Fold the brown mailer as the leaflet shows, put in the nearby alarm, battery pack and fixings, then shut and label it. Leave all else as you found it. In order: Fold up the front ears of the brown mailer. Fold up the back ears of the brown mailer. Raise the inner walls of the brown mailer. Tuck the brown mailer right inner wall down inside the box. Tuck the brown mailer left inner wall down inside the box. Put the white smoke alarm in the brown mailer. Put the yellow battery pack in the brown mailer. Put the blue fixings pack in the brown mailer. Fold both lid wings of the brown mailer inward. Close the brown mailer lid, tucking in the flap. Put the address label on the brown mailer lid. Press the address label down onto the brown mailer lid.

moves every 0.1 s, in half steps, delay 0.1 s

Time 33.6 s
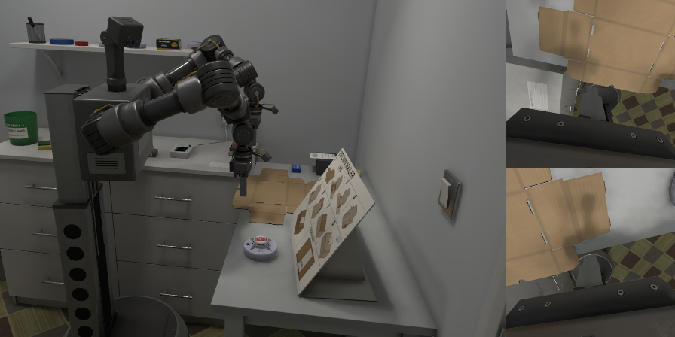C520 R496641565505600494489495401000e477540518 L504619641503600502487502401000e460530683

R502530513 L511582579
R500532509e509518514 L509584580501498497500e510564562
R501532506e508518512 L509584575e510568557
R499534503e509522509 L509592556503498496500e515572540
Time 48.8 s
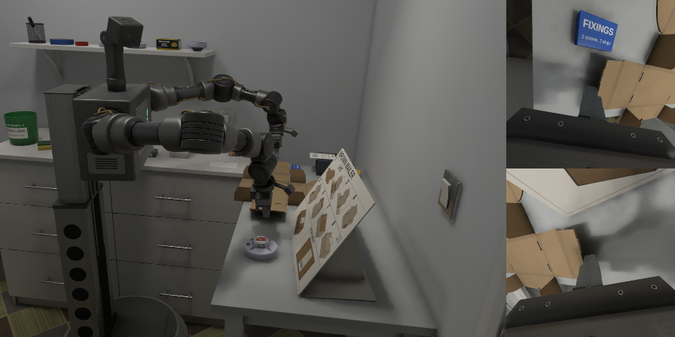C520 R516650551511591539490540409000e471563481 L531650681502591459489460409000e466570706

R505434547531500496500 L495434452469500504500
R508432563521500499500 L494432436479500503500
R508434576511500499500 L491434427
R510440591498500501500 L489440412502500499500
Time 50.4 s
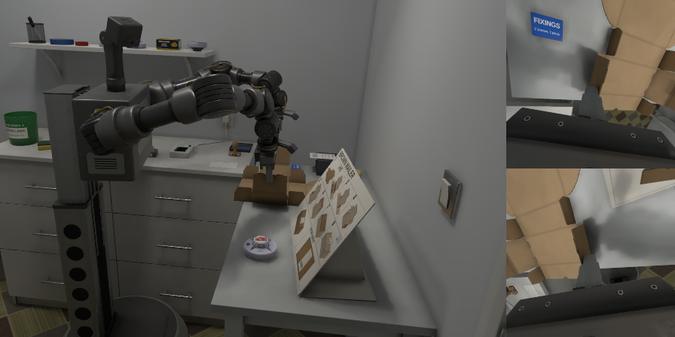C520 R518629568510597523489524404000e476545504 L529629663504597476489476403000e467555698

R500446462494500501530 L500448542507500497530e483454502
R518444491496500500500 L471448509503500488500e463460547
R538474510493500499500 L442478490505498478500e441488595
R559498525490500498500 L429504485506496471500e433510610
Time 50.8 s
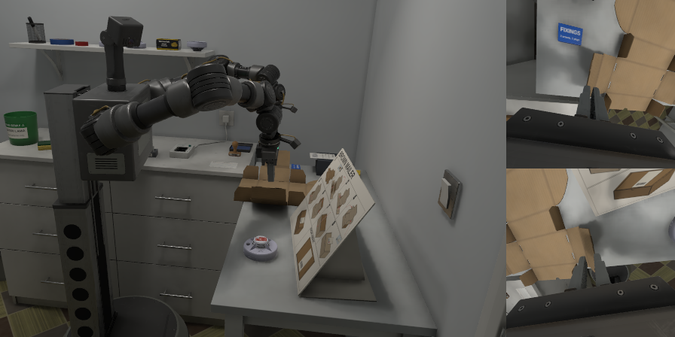C520 R520622561509598518489519402021e473539502 L526622670510598481488482402011e463549702

R569504533490500498500 L427512486504496467500e435512596
R569508533489500496500 L427516477503498465500
R560514533489500496500 L427518468503498465500
R550526536489500496500 L434528459506498466500
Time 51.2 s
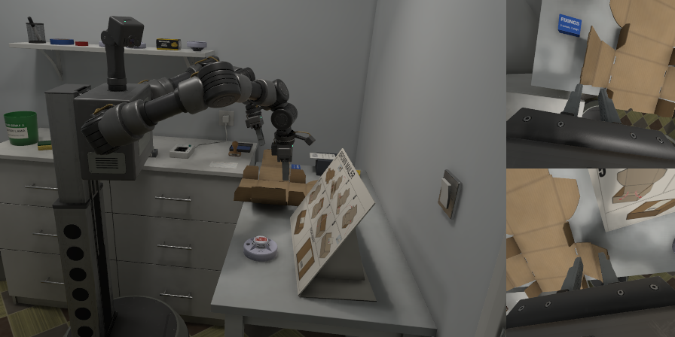C520 R533623568510599511489512401030e477540518 L512625667533593485487489401030e451551721

R545532543491502495500 L444540453504498467500
R540542547490502498500 L456550450504498467500
R537544549490500498500 L462554447504496467500
R532544549491500495500e507556594 L461554446506496466500
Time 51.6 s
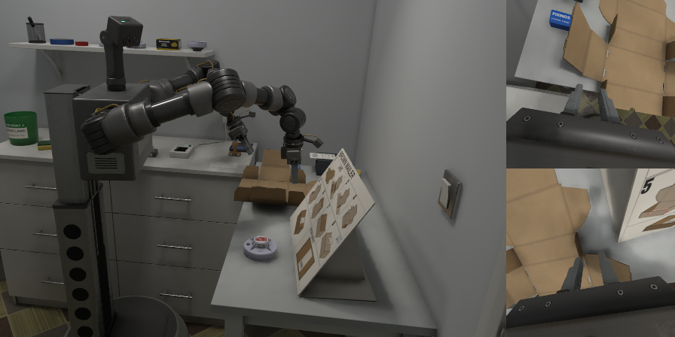C520 R542630576511599504488505401030e481547537 L501633658554583489487495401030e451555723

R531542545491500495500e501566595 L460552444506496466500e592500367
R520532533 L470534457503498474500e575492373
R510514515 L489512477500500487500e537490425
R504502503499500498500
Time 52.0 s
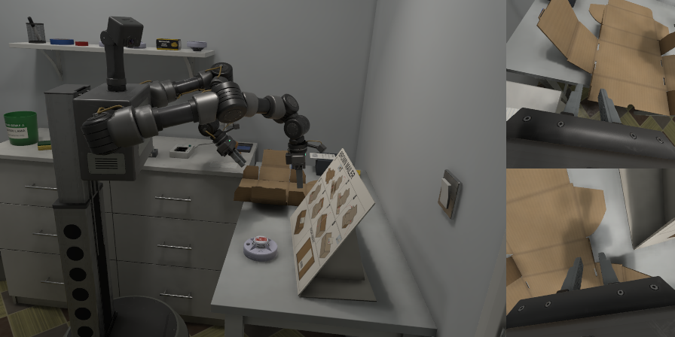C520 R547637584513599499489500401030e482558555 L494642649570571492488500401030e466557702

hold
hold
hold
hold
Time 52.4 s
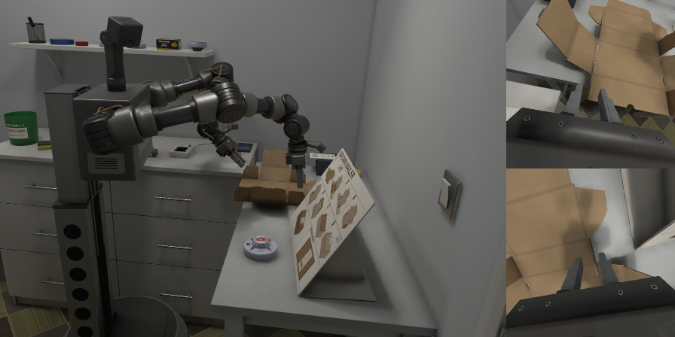C520 R547637585514599498489500401030e482559556 L494642649570571492489500401030e467557699

R500500496
L499500498
hold
R500500500 L500500500
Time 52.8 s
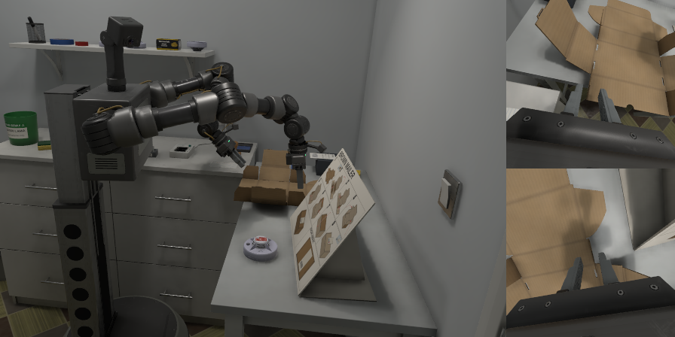C520 R547637584514599499489500401030e482559556 L494642648570571492489500401030e467557699

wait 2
R504528500500500500497 L517516498500500500497e499516512
R506556499500502500496e509550509 L534534497500500500496e496542529
R509576500 L546546498e493562541
R511572499 L544542499500502500500
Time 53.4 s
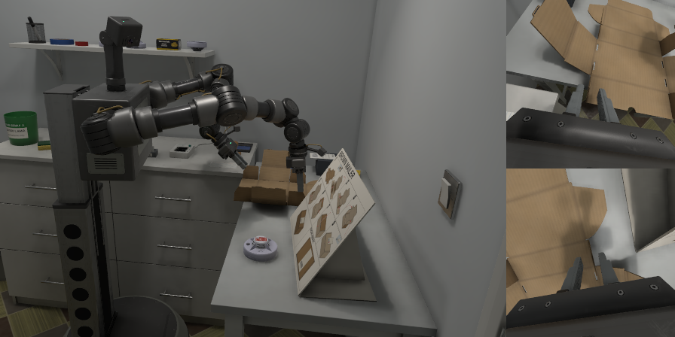C520 R548642584514599499488500401027e482563557 L497645648570571492489500401026e467560701

R506546499 L529526500
hold
R499498498
R497498499500500500474 L496498497500500500474
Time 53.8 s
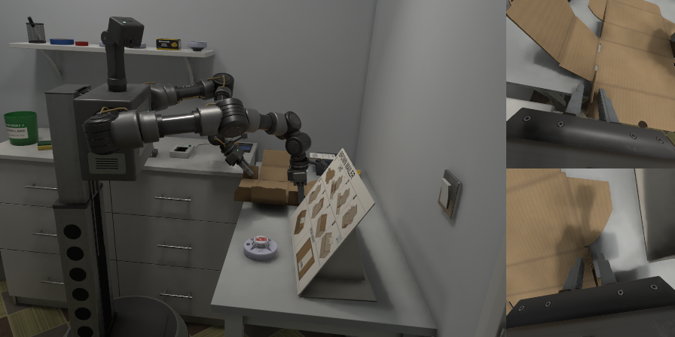C520 R549652584513599498488500401026e483571558 L504651648570571492488500401026e466569707

L500500500500500500500
hold
hold
R500500500
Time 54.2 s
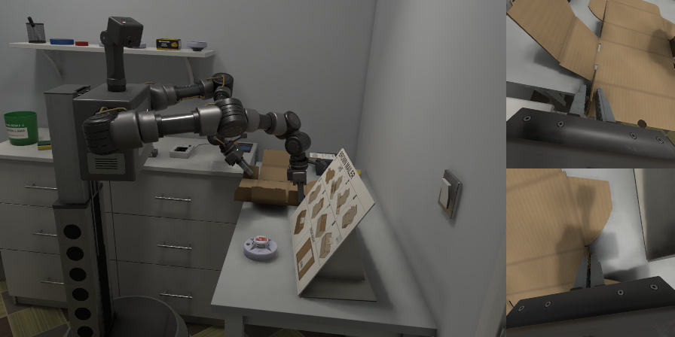C520 R549652584513599498488500401003e483571558 L504651648570571492488500401011e466569707

hold
R501500497499500498500 L500500500501500502500
R498498496497500490500 L503496501502500514500
R496492497497500479500 L507492501503500530500
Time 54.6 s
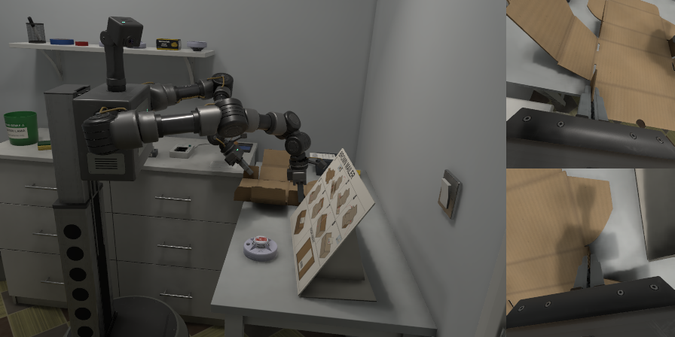C520 R549652584513599499488500401002e483571558 L503651647570571491488500401002e466569707

R495488498496500473500 L511490499505498538500
R495488498498500472500 L511490499506498539500
R495488498498498472500 L511492499506498539500
R493488499498498472500 L513494498506498539500
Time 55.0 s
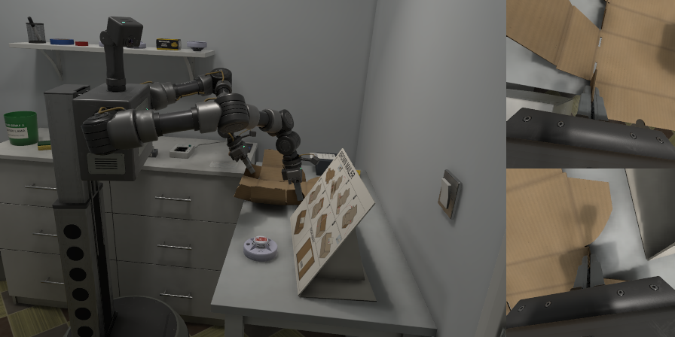C520 R548650584529596496487500401002e485564547 L505649647552585493487500401002e465562707

R493488499498498472500 L513494500506498539500
R492488502498498472500 L513494500504498540500e514478460
R492490502496498473500 L513494498504498540500e518484454
R490490503496498473500 L511496499506498539500e522490445
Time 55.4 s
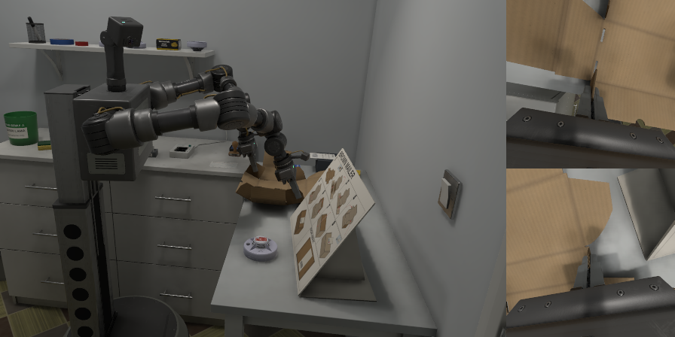C520 R547648584546588495488500401002e485561541 L508648647527596496487500401002e466558701

R489490501496498473500 L511498499506498539500
R489490501498498472500 L513500498506498539500
R489492501496498473500 L513500498506498539500e527498412
R489492501496498473500 L513502498506500539500e525498395
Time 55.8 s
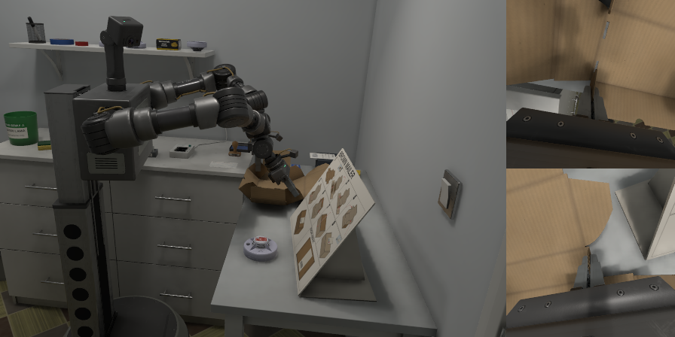C520 R544646584562578492488500401002e485559541 L510647647499600500488499401002e471557689

R489492501496500473500 L513504500507500539500e524506373
R489494501497500475500 L513504500506500535526e521520363
R494496501497500484500 L510502497504500522500
R497498499498498492500
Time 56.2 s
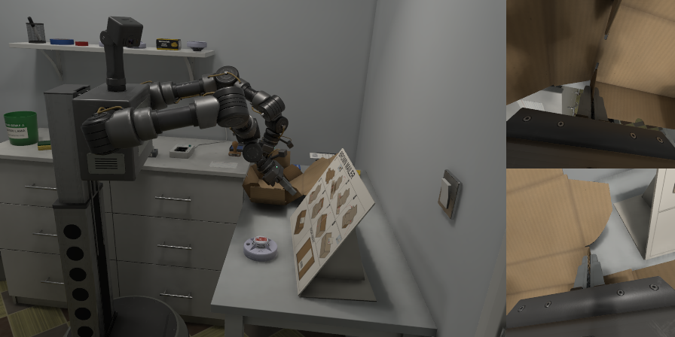C520 R542644585575566491487500401002e484560544 L513647647472596503488499401002e475558666

hold
hold
hold
R500502500499500498500 L504494500500500496500
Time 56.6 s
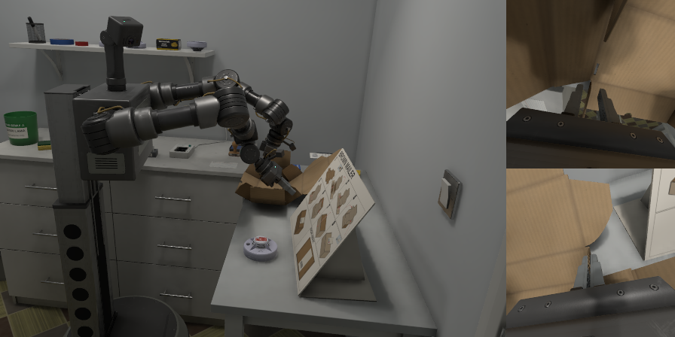C520 R542644584577563491488500401002e484560545 L513647646469595503488500401028e476560660

R496500500498500492500 L517468498498500483500
R494496501497500484500 L534440497496500469500
R490496503496500478500 L556434496496500460500
R490496503497500479500 L572448492495498458500
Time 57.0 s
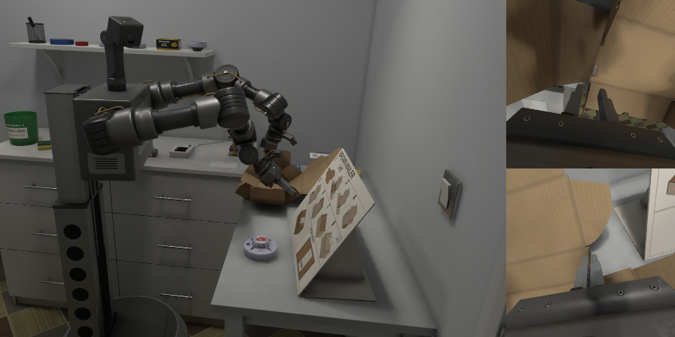C520 R541644584580560491488500401002e484560546 L517641646479598503488500401028e474554666

R494500501498500486500 L590470488495500458500
L599486488494500461500
L590516488495500467500
L572538492497500475500
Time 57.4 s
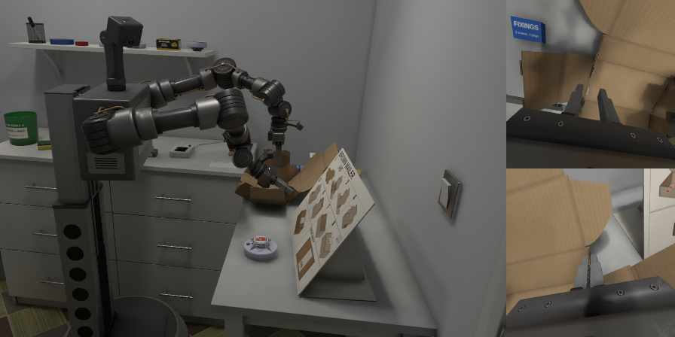C520 R540644585585552490488500401002e484562550 L533634644507600499488500401028e473550671

L542536495499500485500
hold
hold
hold
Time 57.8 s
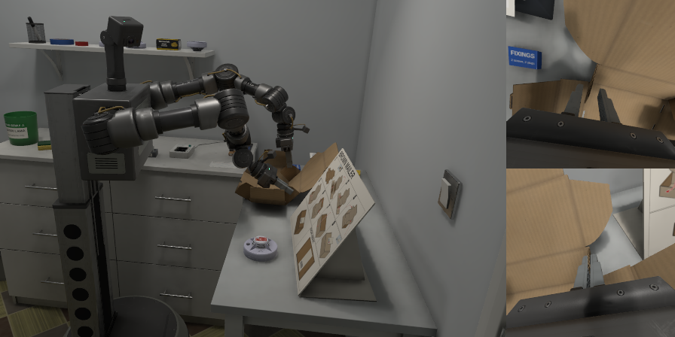C520 R540644585585552489488500401002e484562550 L543639643519598498488500401028e474556670

hold
L500502500
hold
L498504501
hold
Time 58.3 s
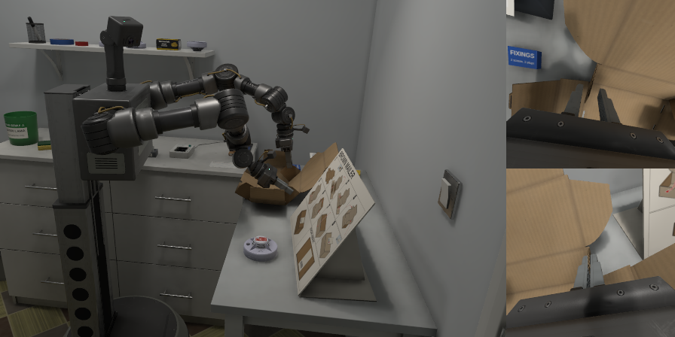C520 R540644585585552489488500401002e484562551 L543639643519598498488500401028e474556670

hold
hold
R502500499500500500500 L502506499
R503500501501498502500 L503514501500500500472
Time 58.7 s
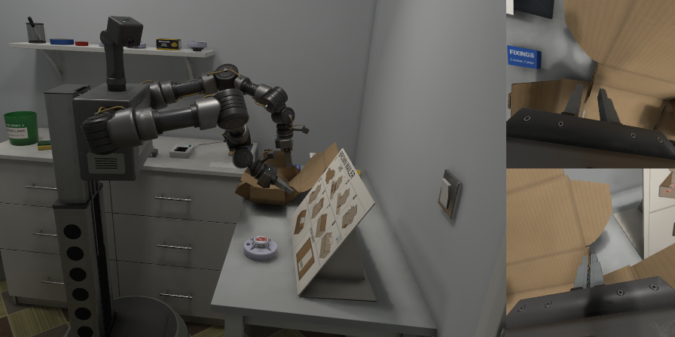C520 R540644585585552489488500401002e484562551 L542640643519598498488500401028e474556671

hold
R502500499500500500500
L500500500
hold
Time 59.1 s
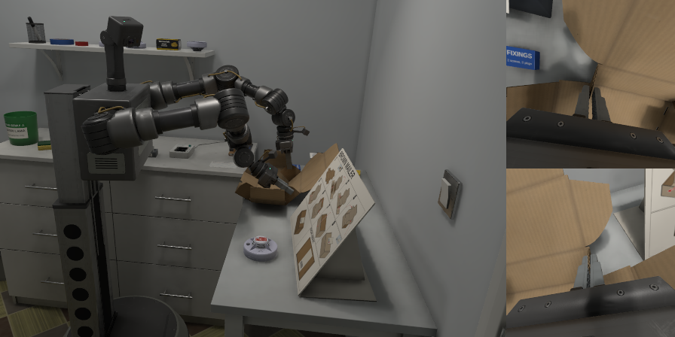C520 R540644585584554490488500401002e484562549 L543642643519598498488500401003e475557671

hold
R501500497499500498526
hold
hold
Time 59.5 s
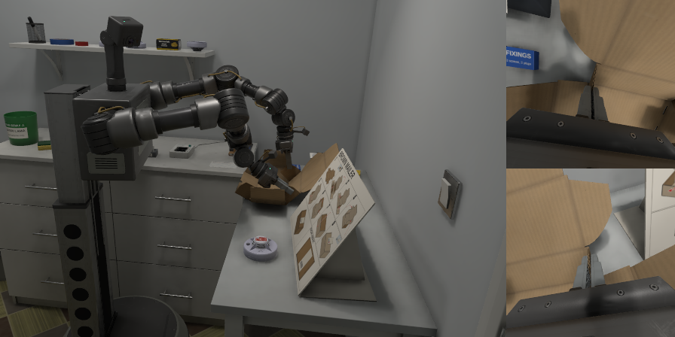C520 R540644585584553490488501401011e484562549 L543642643519598498488500401002e475557671

hold
R498498501501502502500
R487482502512508503500 L500504500
R478464504524514504500 L500506500
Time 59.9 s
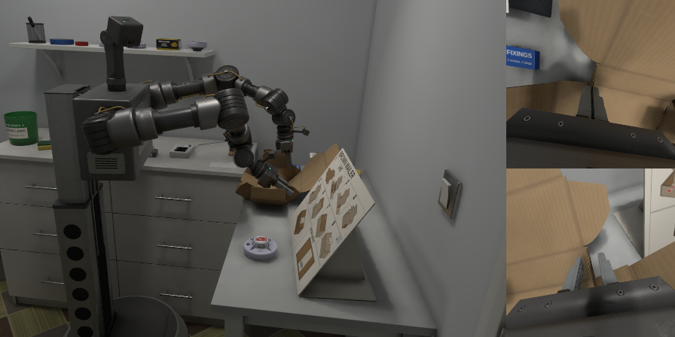C520 R540643585584554490487501401028e484562549 L543642643519598498488500401002e475557670

R469456506533518504500e490454489
R469458508534518506540e485444496
R468466511534518506500e482444504
R466472516535518508500e481448507
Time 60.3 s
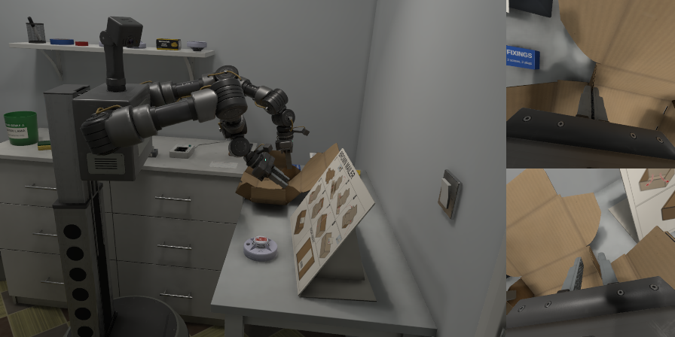C520 R534635586581558493476522406036e482554547 L543642643519598498488500401002e475557670

R459480522535518508500e482458513
R457486525532518507500e484468517
R456492528532520507500e483472524
R456494532534520506500e486478522
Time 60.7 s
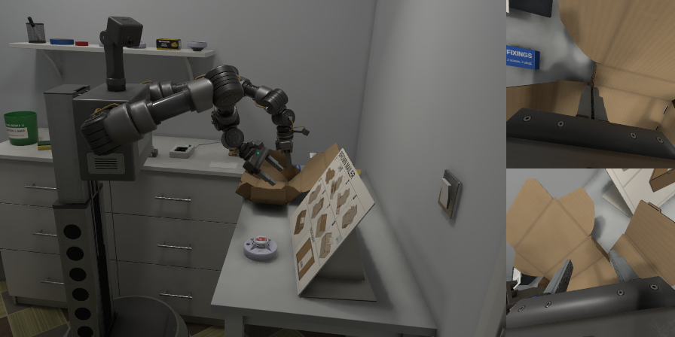C520 R526631590578563497463542417068e479545550 L543642643519598498488500401002e475557670

R454496533534518506500e489484519
R454494533534518506500e485480520
R456494532534518506500e479474526
R456496532535518508500e482478522
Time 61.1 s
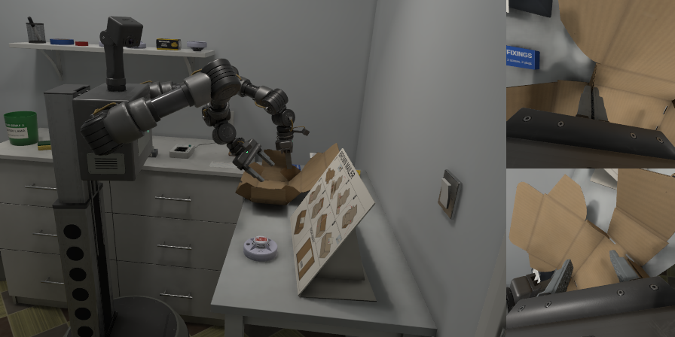C520 R516630597575566502451558435068e476541554 L543642643519598498488500401002e475557670

R455498531533518509500
R454502529534518506500
R455508526534518506500
R454514524534518506500
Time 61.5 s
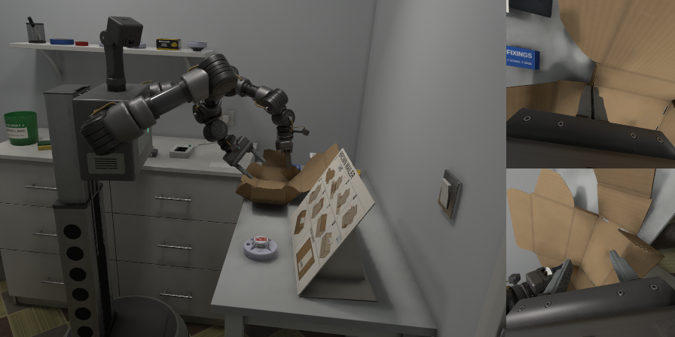C520 R507630603573568509442569457068e473538559 L543642643519598498488500401002e475557670

R456522519532518507500e489502532
R456526519534518506500e480496543
R455528517535518508500e481502544
R456528514534518506500
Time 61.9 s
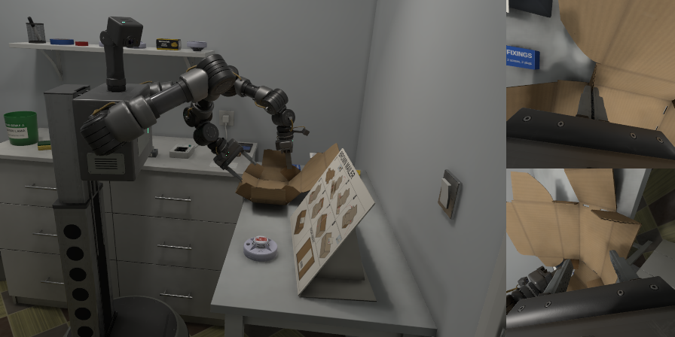C520 R498634607572568516435574482068e471539565 L543642643519598498488500401002e475557670

R458532514534518506500
R460530513532518507500
R474518510520512506500
R488506503
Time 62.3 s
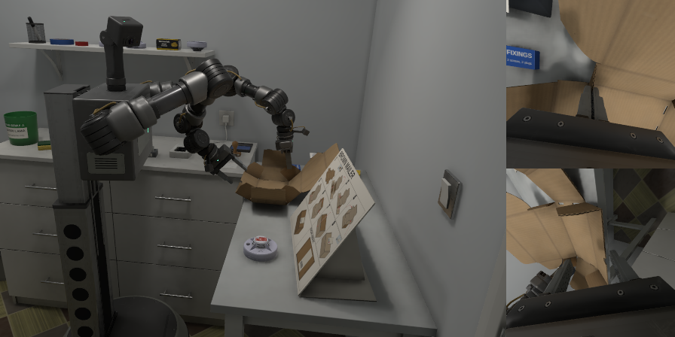C520 R490640610571566522431572507068e469543574 L543642643519598498488500401002e475557670

hold
R502502499500500500500
hold
hold
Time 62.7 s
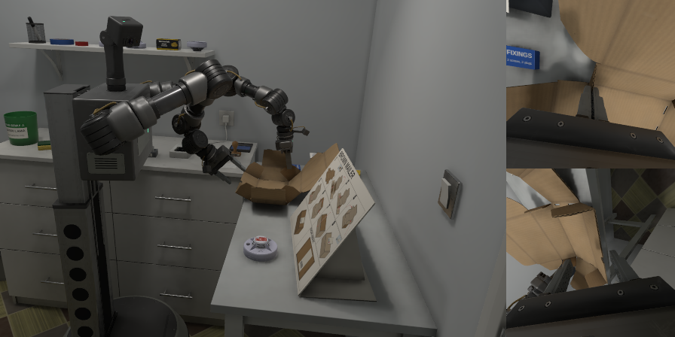C520 R489640610571566523431572508068e468544576 L543642643519598498488500401002e475557670

hold
hold
R499500503
hold
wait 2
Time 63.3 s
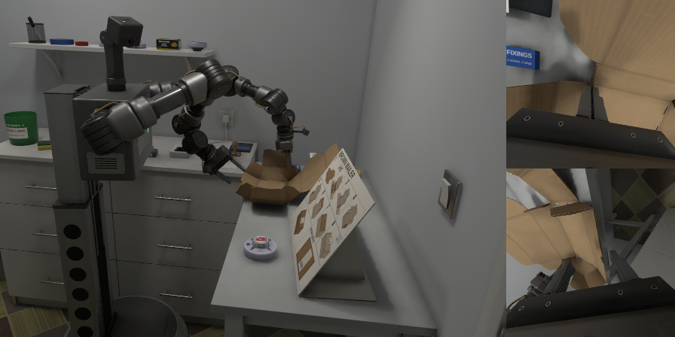C520 R489640610571566523431572508068e468544576 L543642643519598498488500401002e475557670

R531528496
R556554493500500500460
R549548492500500500460
R522520496500500500460
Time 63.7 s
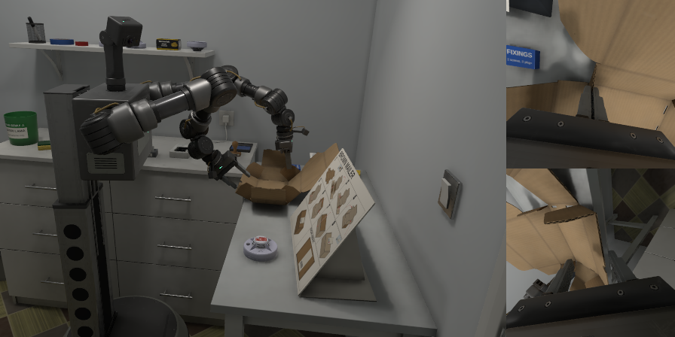C520 R496647610571566522431572508056e473549572 L543642643519598498488500401002e475557670

R503502501500500500460
R499498503500500500465
hold
hold
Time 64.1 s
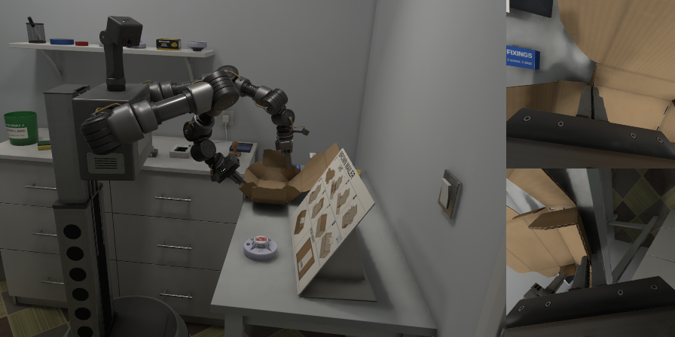C520 R497648610571566522431572508003e475552570 L543642643519598498488500401002e475557670

hold
R502500499501500502500
R506496499502502514500 L496506500499500489500
R511492499503502530500e530482406 L489506501498500481500
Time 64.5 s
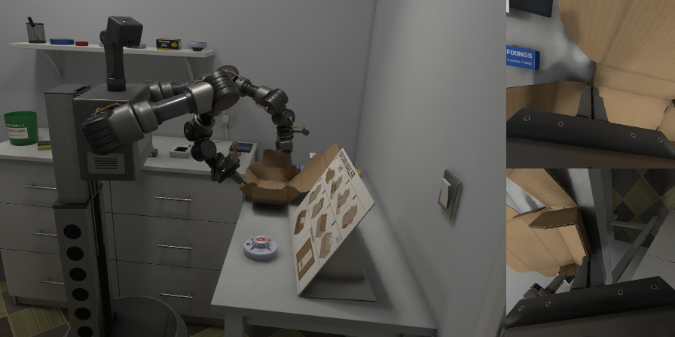C520 R497648609571567523430571508003e475552569 L543642643519598498488500401002e475557670

R516488497506502539500e531478383 L487506502497500475500
R518490496506502541500 L486508502497502475500
R519490498506502539500 L485508501498502477500
R519490498506502539500 L485508501498500477500
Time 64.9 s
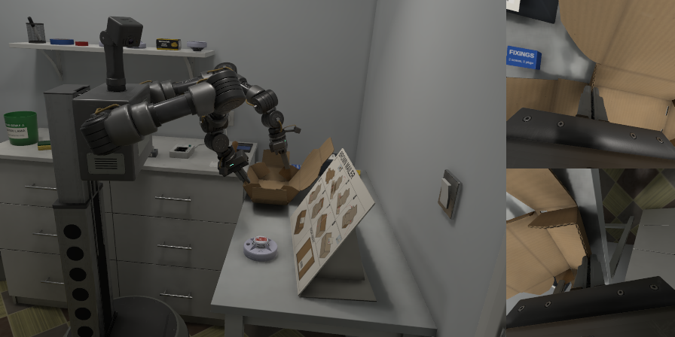C520 R499645609551582525414550509003e480549549 L540642643537593496488500401002e472555683

R520492499505502542500 L485508501498500477500
R521496499505502542500 L486510502496502478500
R521496499506504539500 L486510502496502478500
R521498497506504539500 L486510502496500478500e491504527
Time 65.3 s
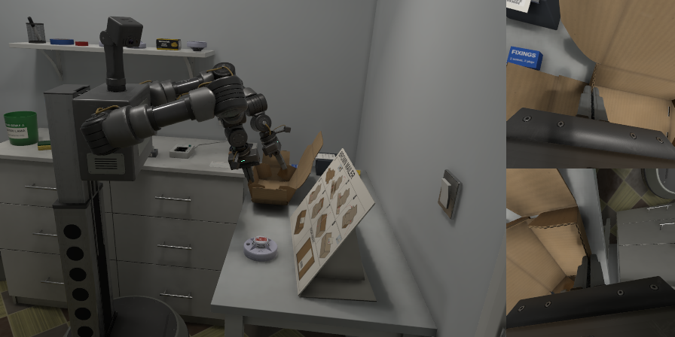C520 R503644609525593528403523510003e482551536 L538642644553585494488500401002e470556692

R521500497506502539500 L486512502499500479500e492506521
R519502498505502538500 L486512502499500479500
R513502498503502525500 L486512502499500479500
L487512502498500477500
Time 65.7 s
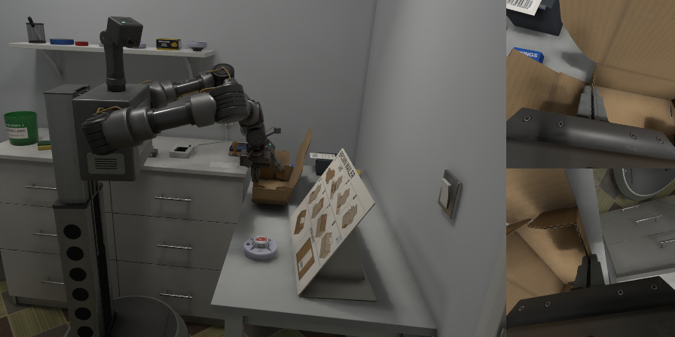C520 R506643608501595531401497511003e484555532 L535644644567574492488500401002e468558698

R503502501 L487512502496500478500
L487512502497500479500
L492510502498500487500
hold
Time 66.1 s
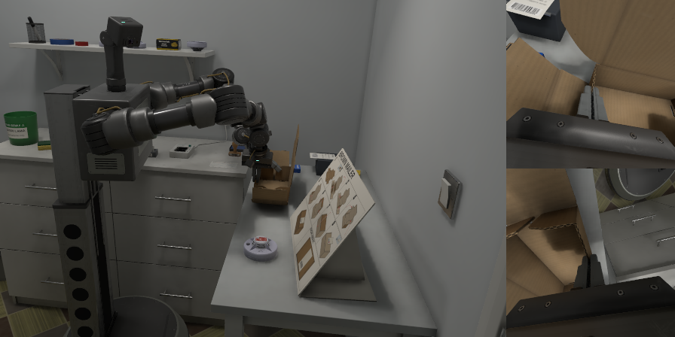C520 R507643608499595532401495511003e484556532 L533645644578562490488500401002e467563702

hold
hold
R502502499500502500525 L498506501499500498500
R501496497499500498500 L496508500499500494500
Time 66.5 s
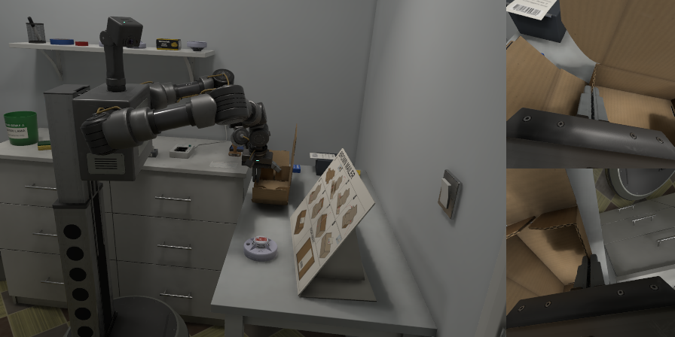C520 R507643608499595532401496511003e484556532 L533645644579561491488500401002e467564703

R503466488499492489500e489464487
R501432475499480479527e480438472
R492424460498472472500e473428453
R476440449498470472500e472438442
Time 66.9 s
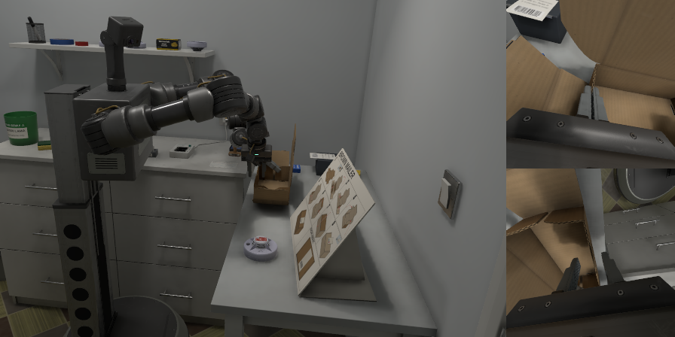C520 R507635605506595531400506502040e482549529 L532645644580559490488500401002e467565704

R461464437498470472500
R448480429497470470500
R444492425497470470500
R449496422498470472500
